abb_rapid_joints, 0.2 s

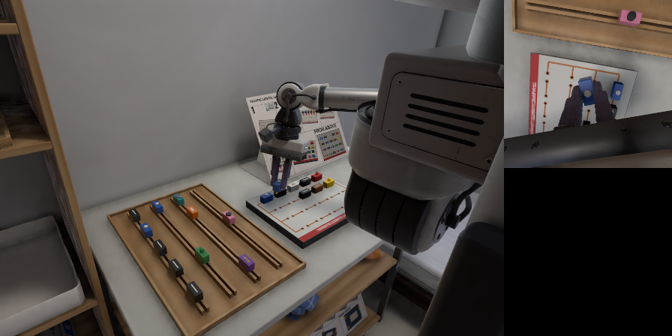R joints 85 96 -91 116 -73 85 -83, 614 -158 119, -7 19 -98, 92 38 1, 17. Torso joints 599. Base. Camera 96 345 522, 70 -56 -45, -61 -79 2
MoveAbsJ [85.4,96.1,-90.9,116.4,-73.5,84.6,-82.8], vmax, fine, tool0;
g_MoveTo 16.8;
Set_torso [598.9];
Set_base [0.0,0.0,0.0];

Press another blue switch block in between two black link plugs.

MoveAbsJ [87.7,96.1,-91.6,113.9,-73.8,83.2,-77.7], vmax, fine, tool0;
g_MoveTo 0.0;
Set_base [-0.1,-0.2,0.0];
